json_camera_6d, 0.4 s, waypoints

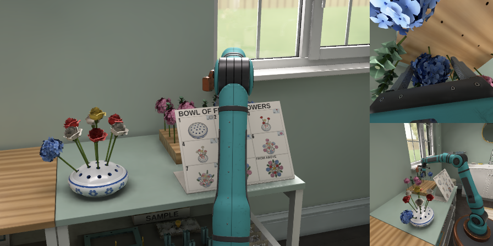R 173 -68 1863, -15 90 40, -56 26 -79, 94. Base. Camera 1423, -1 -95 -30
{"arm": {"position": [0.173, -0.068, 1.863], "rotation": [0.816, 0.347, -0.462, -0.556, 0.257, -0.790], "gripper": 0.094}, "base": [0.000, 0.000, 0.000]}

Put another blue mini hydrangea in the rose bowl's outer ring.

{"arm": {"position": [0.173, -0.068, 1.863], "rotation": [0.816, 0.347, -0.461, -0.556, 0.258, -0.790], "gripper": 0.073}, "base": [0.000, 0.000, 0.000]}
